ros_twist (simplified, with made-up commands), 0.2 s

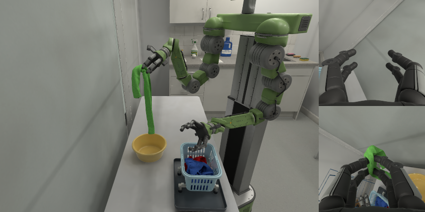R 592 -75 557, 84 41 -35, 6 -72 -70, 0, tips 16 -6 146, 18 9 147, -18 6 148, -18 -9 148. L 515 244 318, 92 33 19, 10 -68 72, 74, tips 18 45 146, 18 -45 147, -18 -45 146, -18 45 146. Base. Camera 904 804 821, -36 -82 -45, -91 41 -2

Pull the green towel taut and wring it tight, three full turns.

right_twist: {linear: {x: 0.000, y: 0.002, z: 0.007}, angular: {x: 0.00, y: 0.00, z: 0.00}}
right_gripper: {position: 0.000}
right_thumb: {thumb_x: 0.000, thumb_y: 0.000, thumb_z: 0.000}
right_index: {index_x: 0.000, index_y: 0.000, index_z: 0.000}
right_middle: {middle_x: 0.000, middle_y: 0.000, middle_z: 0.000}
right_ring: {ring_x: 0.000, ring_y: 0.000, ring_z: 0.000}
left_twist: {linear: {x: 0.002, y: -0.090, z: 0.006}, angular: {x: 2.01, y: 0.37, z: -0.02}}
left_gripper: {position: 0.075}
left_thumb: {thumb_x: 0.000, thumb_y: 0.000, thumb_z: 0.000}
left_index: {index_x: 0.000, index_y: 0.000, index_z: 0.000}
left_middle: {middle_x: 0.000, middle_y: 0.000, middle_z: 0.000}
left_ring: {ring_x: 0.000, ring_y: 0.000, ring_z: 0.000}
cmd_vel: {linear: {x: 0.000, y: 0.000}, angular: {z: 0.00}}
